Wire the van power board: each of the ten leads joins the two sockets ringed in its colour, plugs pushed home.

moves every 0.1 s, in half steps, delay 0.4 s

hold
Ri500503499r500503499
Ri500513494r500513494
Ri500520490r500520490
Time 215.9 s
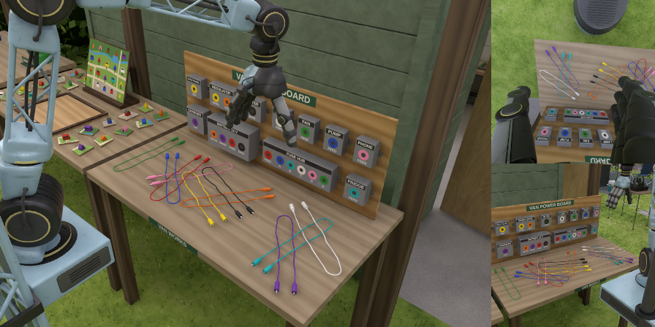C533 R516632493500600499424501565152t500408676i530590678m500590678r470590678e410538452

Ri500528482r500528482
Ri500522485r500522485
Ri500515489r500515489
Ri500507494r500507494
hold
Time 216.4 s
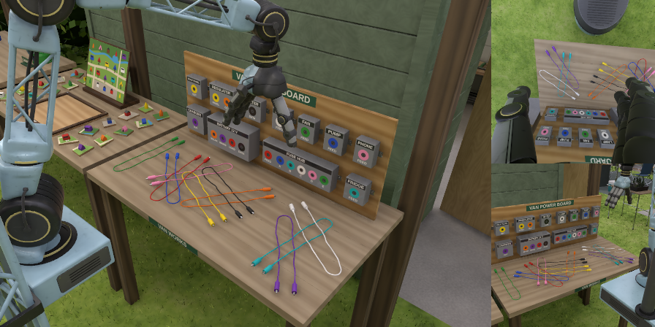C533 R516632493500600499424501565152t500408676i530605671m500590678r470605671e410538452

Ri500501499r500501499
B501500496
Ri500503497r500503497 B504500486
Ri500504496r500504496 B508500473
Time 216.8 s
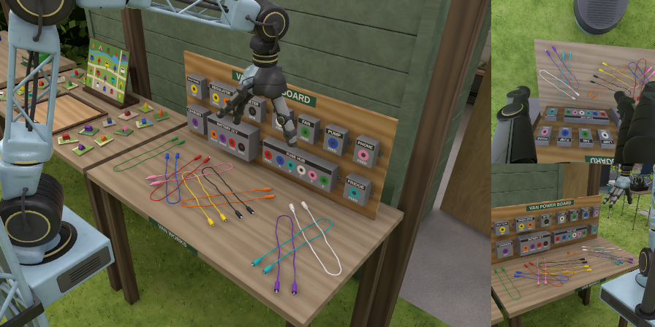C533 R516632493500600499424501565152t500407676i530623659m500590678r470623659e410538452

R503500497 B512500460
Ri500503497r500503497 B515499448
B517499438
B519499433
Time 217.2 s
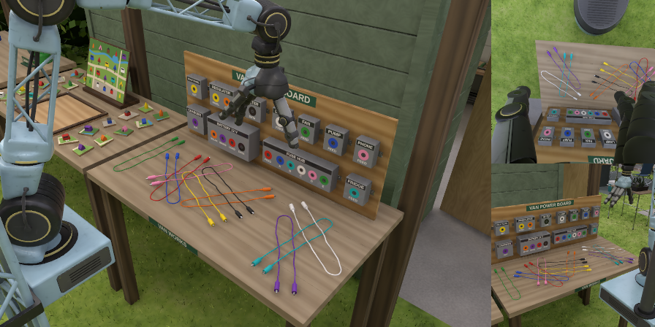C533 R518632490501600499425501567152t500407676i530621660m500590678r470621660e411538451

R501500499i500503497r500503497 B520499430
B521499428
Ri500503497r500503497 B520499429
R499500499i500503497r500503497 B519499434
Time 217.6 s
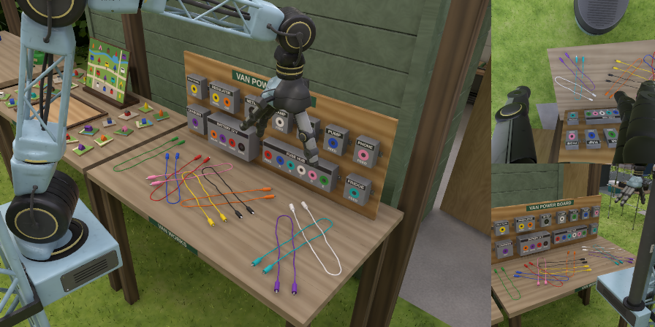C533 R531632470500600499437501578152t500407676i530620661m500590678r470620661e418538449

Ri500503497r500503497 B517499442
R499500501i500506494r500506494 B514499453
R500500503 B510499465
B506500479
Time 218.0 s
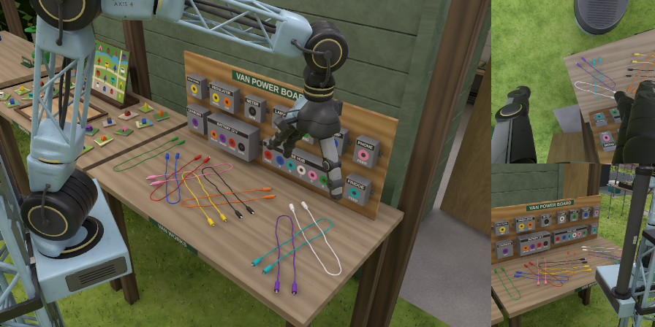C533 R542632442500600499454500589152t500407676i530619662m500590678r470619662e427538445

B503500491
R498500504
R500500503
hold
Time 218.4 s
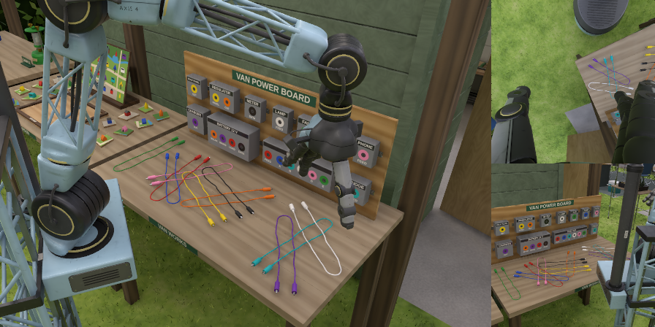C533 R546632423500600500466500594152t500407676i530618662m500590678r470618662e433538441

hold
R500502503
R505514517t500504500m500496500
R511528533t500507500m500493500
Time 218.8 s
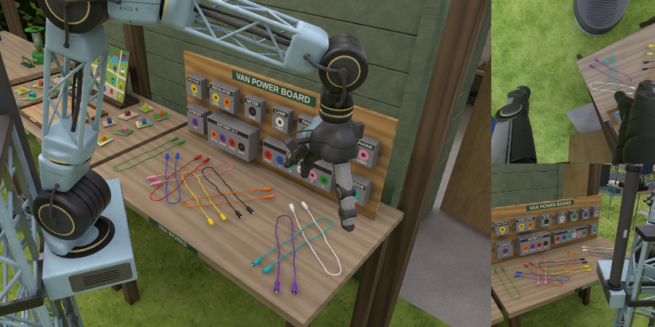C533 R546632423500600499467501594152t500407676i530619662m500590678r470619662e433538440

R519548556500498500500t500510500m500490500
R523562573500494500500t500510500m500490500
R526570585501488499500t500510499m500490499
R527574589503482497500t500508499m500490499
R527574589504478496500t500507499m500489499
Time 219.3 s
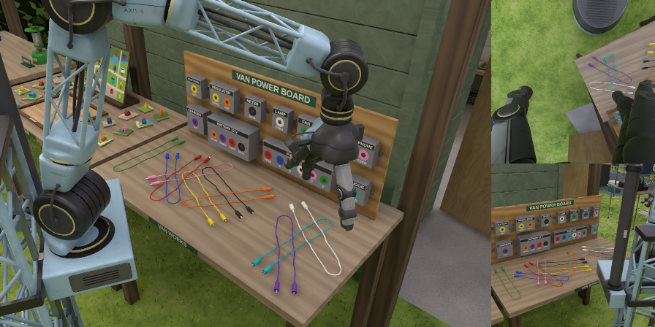C533 R547636427500600499467501594148t500413676i530619662m500584679r470619662e435539440

R528574591504474496500t500506500m500489500
R527576589504470496500t500507500m500489500
R527576589504470496500t500508500m500489500
R528574588504470496500t500508500m500489500
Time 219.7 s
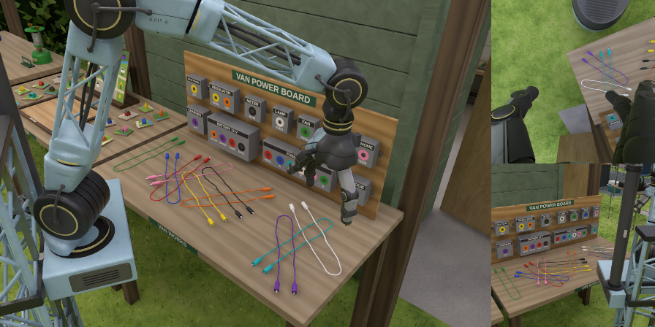C533 R553651445501600500457500590124t500424676i530619662m500571678r470619662e443541442

R528574588504470496500t500509500m500488500
R528576588506472495500t500509500m500488498
R528576591507472496500t500509500m500488492
R528574591506470497500t500509500m500488488
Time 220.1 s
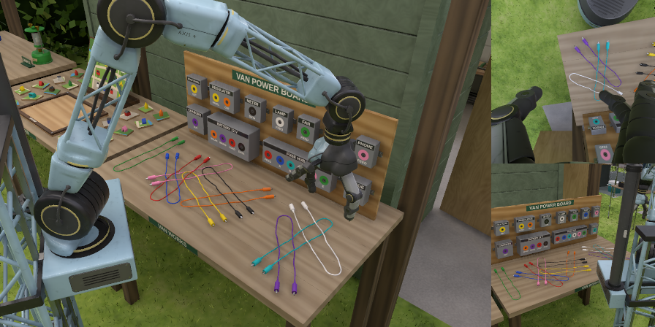C533 R559667465502600503439499580103t500431676i530619662m500558678r470619662e454545445

R530574589506470497500t500509500m500489485
R528576588506472497500t500509500m500490490
R528576588506472497500t500510496m500490494
R528576588506470497500t500511491m500490498
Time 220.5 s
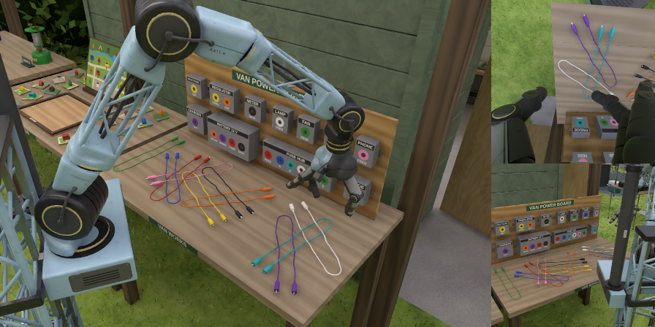C533 R565683484503600507424497565079t500440676i530619662m500543673r470619662e467553448

R528576588506472497500t500511486m500490499
R529580582506476497500t500511485m500490500
R526586576504482499500t500510489m500495500
R525590563503488497500t500509494m500495500
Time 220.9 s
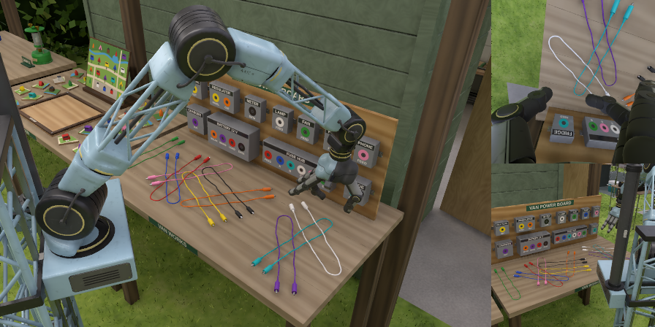C533 R571700503501599511412496547055t500451674i530619662m500530661r470619662e482564453

R523588549501494499500t500507499
R517578533501498499500t500506501
R515566522t500505501
R511548512t500507500e518532519
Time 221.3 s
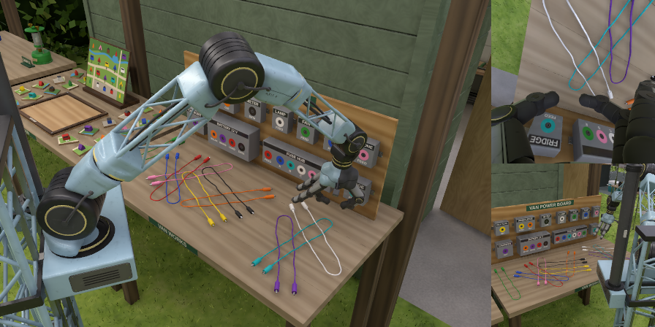C533 R577717520499599514405495531031t500466658i530619662m500520660r470619662e496579459

R505534506
R503518503t500505500
Rt500505500
Rt500504500
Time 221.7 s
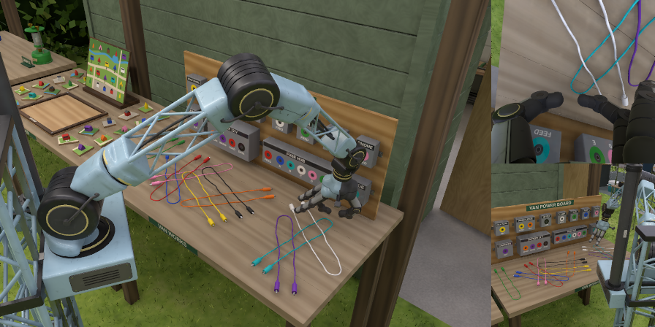C533 R581733527499599514405495530022t500472658i530619662m500518660r470619662e505592465

Rt500503498i500505496m500493497r500505496
Rt500501500i500506495m500499500r500506495
Rt500502499m500497499
Rt500501500m500503501
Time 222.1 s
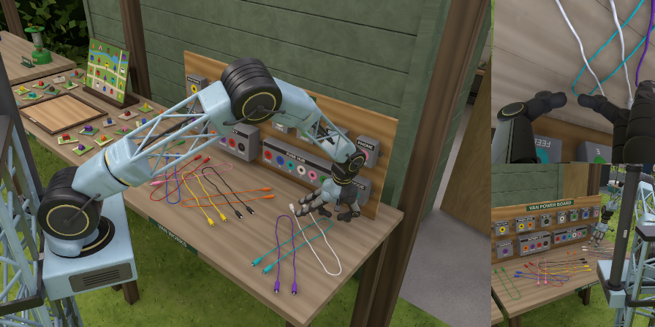C533 R581737528500599515405495530016t500478658i530619662m500518660r470619662e507595467

R501498499t500501500
hold
hold
hold
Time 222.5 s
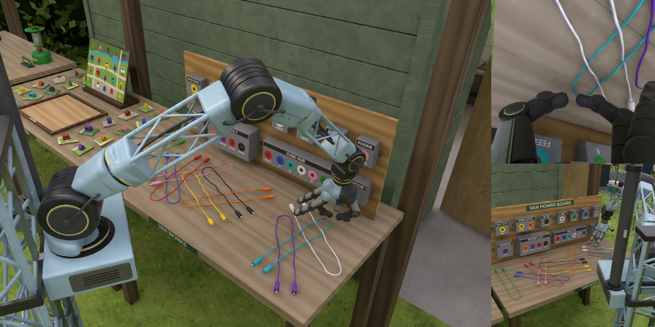C533 R581737528500599515405496530011t500480658i530624658m500515659r470624658e507595467

R499506501
R498518504500502500500
R500532508500504500500
R500538508500504500500
R500536506
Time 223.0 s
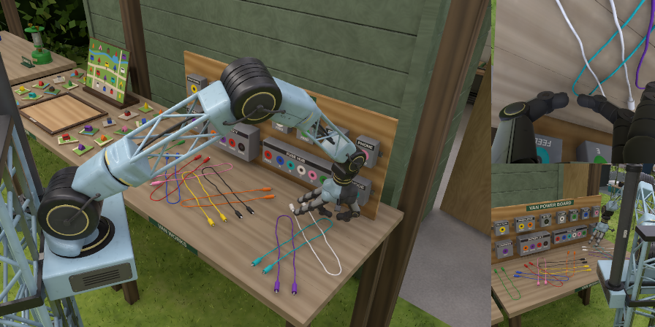C533 R582736527500599515405496530012t500481658i530625657m500517660r470625657e507595467

R500530503
R500524500500502500500
R500514500
R500508500
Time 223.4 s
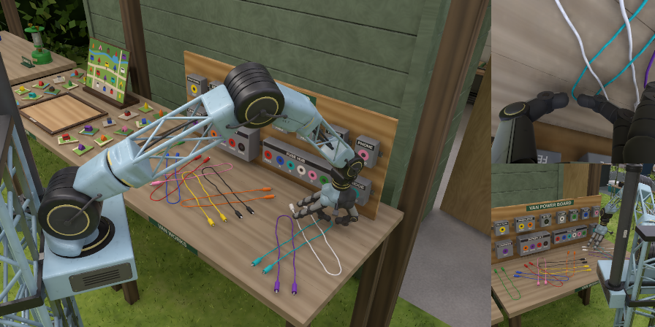C533 R581743529500599515405495532012t500481658i530625657m500517660r470625657e508598469

hold
Rt500499502
Rm500500501
R499508501t500498503
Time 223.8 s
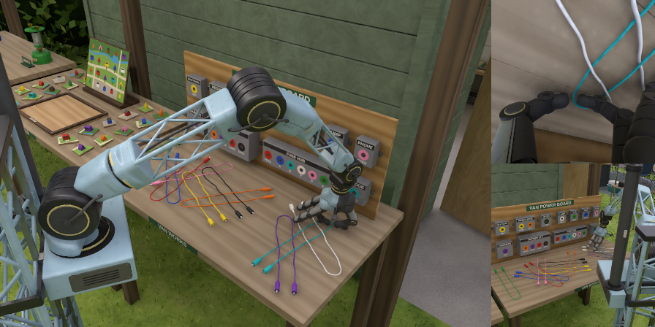C533 R582747529500599515406496533012t500482657i530625657m500517660r470625657e510601470

hold
Rt500502502m500497501
Rt500503502m500496501
R497508500t500503501m500495500
Rt500503501m500495500
Rt500503501m500495500
hold
Rt500503501m500496500
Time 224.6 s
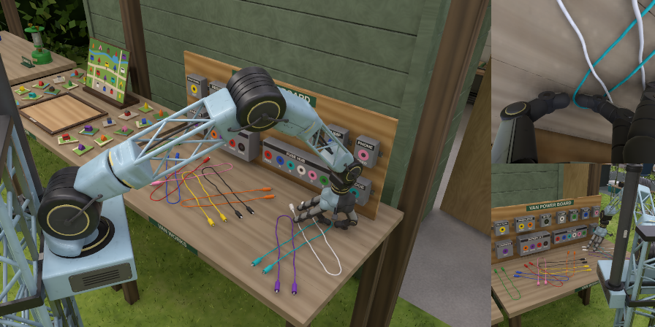C533 R582747529501599514406496533008t500483657i530625657m500515660r470625657e510601470

Rt500503501m500496501
Rm500496501
Rt500503501m500496500
R499508501t500499500m500498499
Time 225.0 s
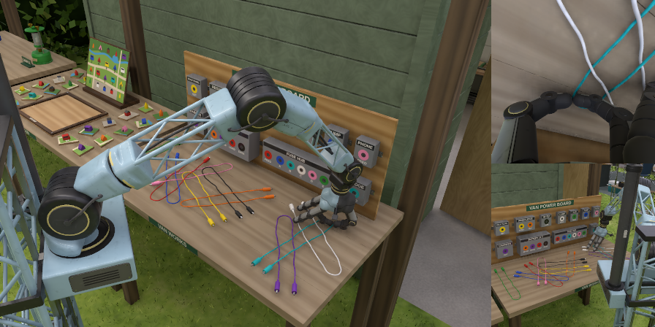C533 R582747529501599514406496533000t500486657i530625657m500509659r470625657e510601470

Rt500503499i500498502m500494497r500498502
Rt500505497i500494505m500490494r500494505
R499506501t500507497i500490508m500488494r500490508
hold
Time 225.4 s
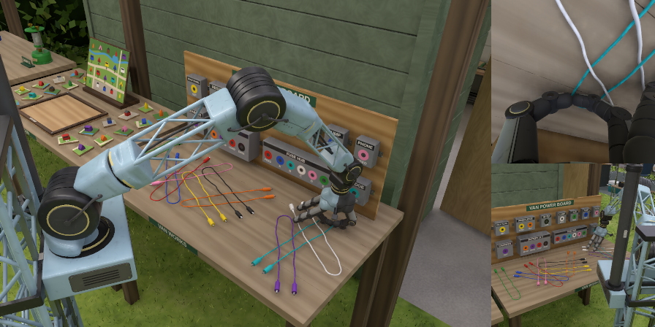C533 R582747529501599514406496533000t500488657i530625657m500507660r470625657e510601470

Ri500492506r500492506
Ri500492506m500489493r500492505
Rr500492505
Ri500492506r500492505
Rr500492505
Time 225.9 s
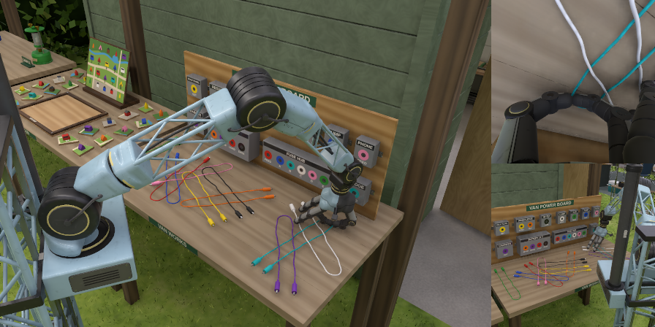C533 R582747529500599514406495533000t500488657i530619662m500507660r470616664e510601470

R496500498t500512493m500481487r500493504
R489486491t500519487i500492506m500471476
R484460479t500522485i500492506m500467472r500496502
R476430471i500492505m500466471r500496502
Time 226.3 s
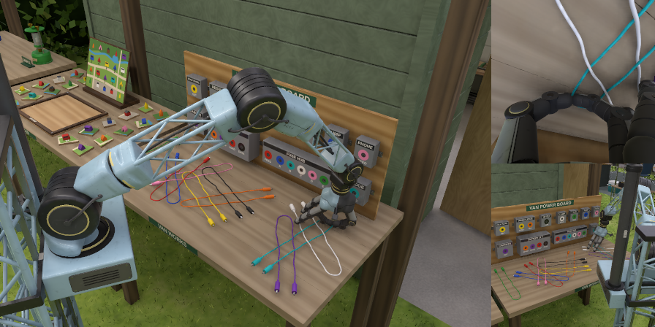C533 R581747529500599515406495533000t500488657i530617663m500507660r470607670e510602470

R474404472t500520486m500468474r500495502
R480388478t500518488m500470477r500495502
R487374485t500521485i500495503m500467473r500496502
R490366492t500523483i500494503m500465469
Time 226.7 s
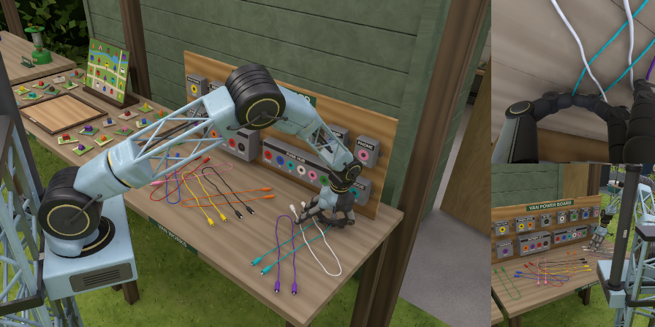C533 R580743527500599515406495533000t500489657i530611668m500507660r470601674e508597468

R492360494e445434485
R495360494500500503500m500464468e447440486
R493360495501498504500i500496501e448448485
R492364494i500496502
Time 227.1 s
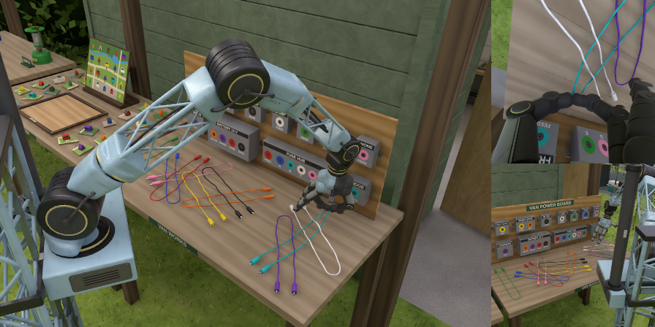C533 R575720522501599515406496533000t500489658i530605672m500507661r470596676e498581461

R488376490501500504500i500496502
R482394486
R473422479t500523482
R462452470
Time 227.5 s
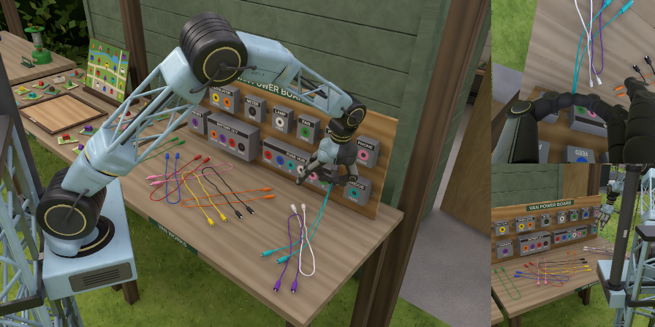C533 R574691521500599515406495533000t500489658i530599675m500507662r470595677e486568458

R455464465
R458458468500500503500
R468440477
R482422489t500521484i500499500m500466472
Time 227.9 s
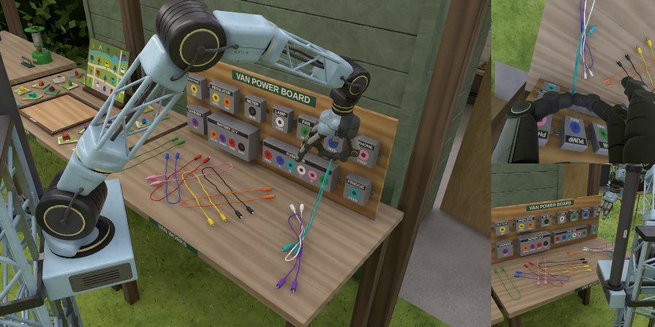C533 R570669518499599515406494533000t500489658i530595676m500507662r470594677e476559454

R493418495501500501500t500523482m500464468
R499426499
R500442500
R501456501500498503500
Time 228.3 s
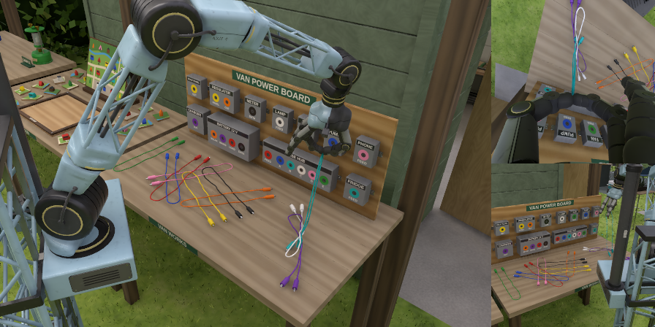C533 R561659511498599516406493533000t500489658i530595676m500507662r470594677e465552451

R500474500
R500488500
hold
Ri500501500
